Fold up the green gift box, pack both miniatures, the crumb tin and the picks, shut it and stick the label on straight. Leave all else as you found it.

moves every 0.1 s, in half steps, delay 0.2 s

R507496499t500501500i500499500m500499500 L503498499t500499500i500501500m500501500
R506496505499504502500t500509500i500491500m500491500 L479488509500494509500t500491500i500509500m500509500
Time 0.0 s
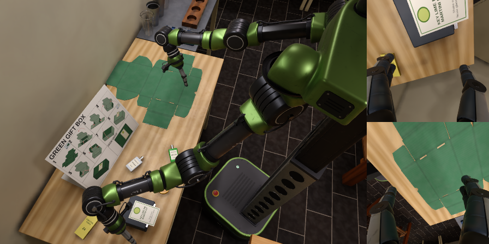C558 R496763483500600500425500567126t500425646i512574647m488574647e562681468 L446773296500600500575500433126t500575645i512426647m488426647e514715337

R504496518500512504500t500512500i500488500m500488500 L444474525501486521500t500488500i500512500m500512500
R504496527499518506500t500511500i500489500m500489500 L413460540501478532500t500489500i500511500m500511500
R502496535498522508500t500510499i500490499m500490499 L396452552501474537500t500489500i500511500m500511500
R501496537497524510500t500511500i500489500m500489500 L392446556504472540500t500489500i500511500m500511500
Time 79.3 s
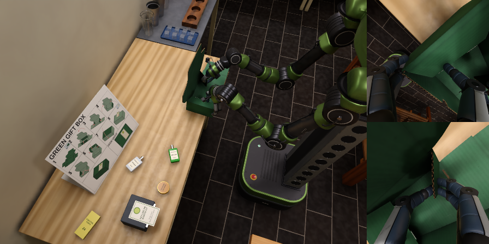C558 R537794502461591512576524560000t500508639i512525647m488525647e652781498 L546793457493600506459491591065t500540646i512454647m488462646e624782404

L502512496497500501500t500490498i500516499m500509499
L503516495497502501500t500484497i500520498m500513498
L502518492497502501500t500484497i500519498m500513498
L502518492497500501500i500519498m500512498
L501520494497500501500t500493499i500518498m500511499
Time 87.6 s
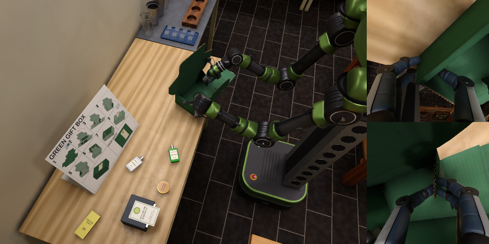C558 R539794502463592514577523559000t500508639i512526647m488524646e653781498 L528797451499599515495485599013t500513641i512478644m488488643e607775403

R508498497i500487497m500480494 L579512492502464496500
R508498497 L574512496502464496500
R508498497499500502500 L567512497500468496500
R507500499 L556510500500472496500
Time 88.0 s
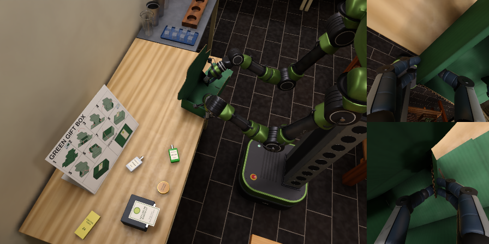C558 R541794501463592513577523559000t500509639i512524647m488525646e654782498 L540797449497599515477485596013t500513641i512477644m488488643e621781400

Ri500490498m500478493 L545508501500476496500
L533506502501482498500
L520506501501488498500
hold
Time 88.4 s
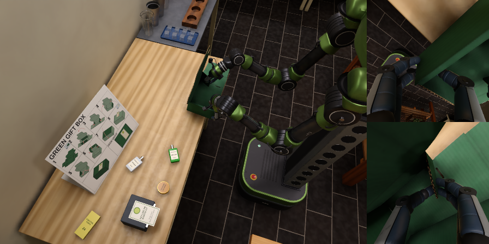C558 R542793500462592513577523560000t500509639i512522647m488526646e655782498 L549798449495599514463485592013t500513641i512477645m488488643e631784398

hold
hold
L504502497499496497500t500493498i500510498m500503499
L504502497496496498500t500498499i500503499m500501499
R501504503496500498500 L503500499496496500500t500501500i500499500m500499500
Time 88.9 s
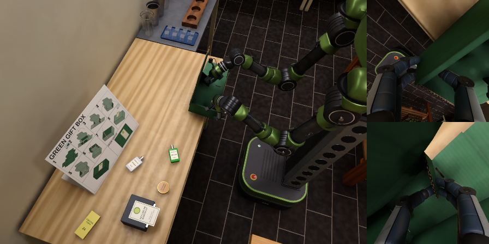C558 R542793500463592514577523560000t500509639i512522647m488526646e655782497 L551798449495599515459484590013t500513641i512477645m488488643e633785397

R498506504496500495500 L503500499496496500500t500502500i500497500m500497500
R497508505495502493500 L501498498496498500500t500503500i500496500m500496500
R495510504496502491500 L501498498496498500500t500503500i500496500m500495500
R496512503496502491500 L501496498495498502500t500514503i500490501m500485503
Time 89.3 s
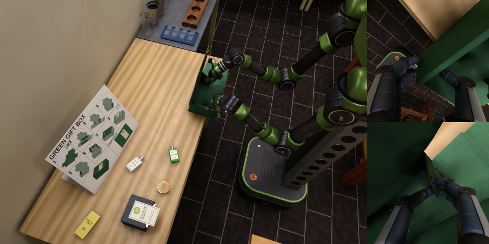C558 R541794501464592513577522560000t500509639i512522647m488526646e654782498 L551798449494599512458486590018t500516641i512475645m488487643e633785397

R497510501496500491500 L501494498495498502500t500518503i500493501m500485503
L501494498495498502500t500520504i500496501m500486503
Lt500515503i500499501
L498496499495500502500t500510502m500496501
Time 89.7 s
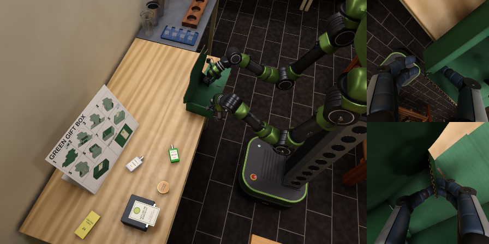C558 R541795501469594512579518559000t500509639i512523647m488525646e651780498 L551798449494599509458489590043t500531644i512467646m488473645e633785398

L498496499495502502500m500498501
Ri500489496 L496496500494516503500t500501500
L490496497493530505500t500498500m500499500
L486496497492542507500t500496500
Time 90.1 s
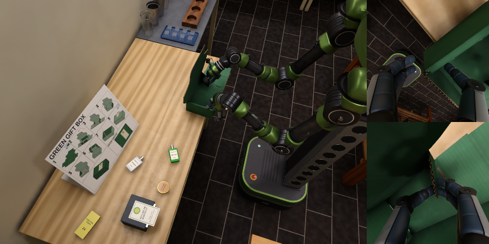C558 R541795501470595511579518559000t500509639i512523647m488525646e650780498 L551797449493600507458491590059t500543646i512467646m488468647e632784399

L483496498491548509500t500495500
L480498499492550507500t500494499
L479498501494550508500t500493499
L477496501495550509500t500493499
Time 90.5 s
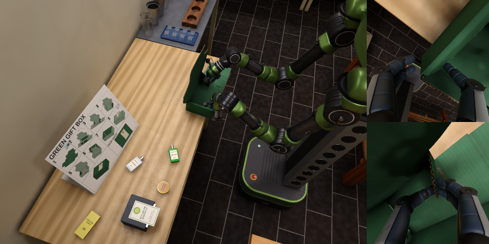C558 R541795501470595511579518559000t500509639i512523647m488525646e650780498 L549797448490599504480494598056t500540646i512467647m488467646e628783400

R502508501 L476496503495550509500
L472494506495550509500t500495499
L471496508495548509500
L477496506498534508500
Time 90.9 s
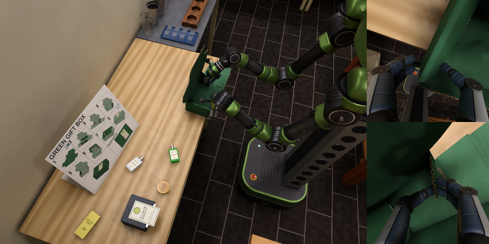C558 R541795501470595511579518559000t500509638i512524647m488525646e650780498 L545796448486599504508497600050t500535645i512467647m488467646e623782401

Lt500498500
hold
Lt500499500
hold
